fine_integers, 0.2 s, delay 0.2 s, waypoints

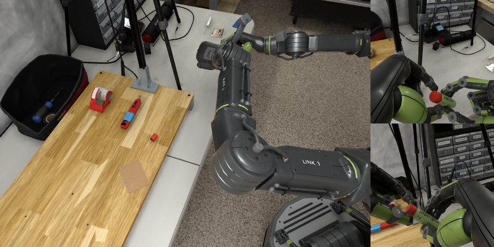R 572 279 1015, 8 82 -57, 93 15 34, 13, tips 16 33 124, 24 61 125, 6 61 125, -10 43 56, -22 42 50. L 555 306 1044, 38 -55 -75, -82 -58 1, 11, tips 13 -28 124, 18 -65 126, 7 -44 69, -10 -41 62, -22 -41 56. Camera -65 676 1658, 56 -22 -80, -41 -91 -4
57159,27865,101503,-14186,-19826,-11050,1321,1606,3292,12352,2426,6101,12457,552,6127,12482,-989,4347,5556,-2187,4214,5047,55517,30628,104387,23611,-12216,8939,1134,1333,-2794,12423,1804,-6455,12550,677,-4402,6918,-976,-4114,6197,-2171,-4108,5570

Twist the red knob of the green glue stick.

57181,27857,101473,-14191,-19823,-11045,0,1819,5173,11659,2243,5075,12076,597,5249,12070,-1000,4373,5539,-2153,4214,5046,55503,30695,104477,23655,-12315,8739,0,1431,-4147,12105,1743,-4943,12275,675,-4405,6852,-984,-4111,6210,-2109,-4115,5486
